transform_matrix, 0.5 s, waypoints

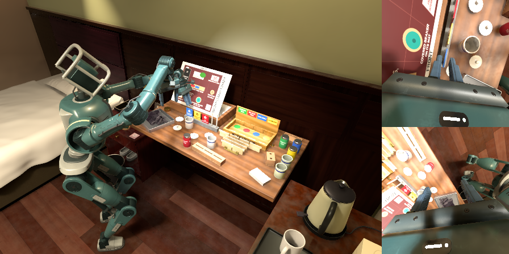R 472 -115 618, 1 -1 -100, -94 -35 0, 74. L 646 199 415, 26 -33 -91, -77 -63 0, 18. Base. Camera 332 -1237 1239, 18 80 -57, 98 -22 0
right matrix: 0.349 -0.937 0.006 0.472 -0.937 -0.349 -0.012 -0.115 0.013 -0.001 -1.000 0.618; gripper: 0.074
left matrix: 0.575 -0.774 0.264 0.646 -0.702 -0.633 -0.326 0.199 0.419 0.002 -0.908 0.415; gripper: 0.018
base: 0.000 0.000 0.000

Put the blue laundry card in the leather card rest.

right matrix: 0.349 -0.937 0.006 0.472 -0.937 -0.349 -0.012 -0.115 0.014 -0.001 -1.000 0.618
left matrix: 0.576 -0.774 0.263 0.648 -0.702 -0.633 -0.326 0.191 0.419 0.003 -0.908 0.365
